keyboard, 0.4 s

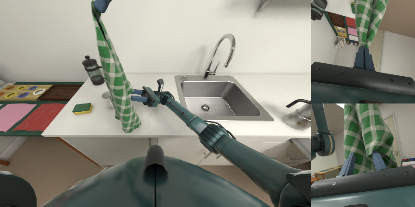R -104 295 342, -77 -50 -41, -47 0 88, 42. L -125 12 330, -72 70 1, 0 1 -100, 2. Base. Head 0 46. Camera 1422, 0 72 70, 100 0 0

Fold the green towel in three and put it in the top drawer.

-
